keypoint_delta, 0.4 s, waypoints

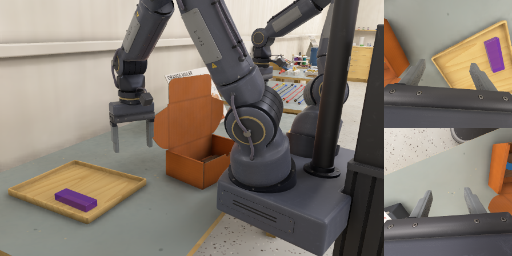R 259 251 1240, 0 100 0, -67 0 -74, 60. L -154 309 849, 0 100 0, -87 1 -49, 84. Base. Camera 462, 1 29 96, 100 -2 0

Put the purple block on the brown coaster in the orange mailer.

R500500500 L362533439535500462463501537 B500500500
